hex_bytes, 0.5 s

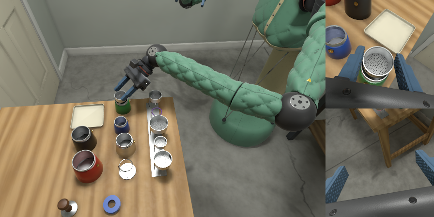R 136 479 994, -24 61 -75, -96 -3 28, 110. L -152 657 584, -69 57 -44, -54 -1 84, 49. Camera 757, 2 79 61, 100 -3 0

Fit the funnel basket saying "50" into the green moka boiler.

8017FE7FF8008008000007327FF88B7EE7ED81599A
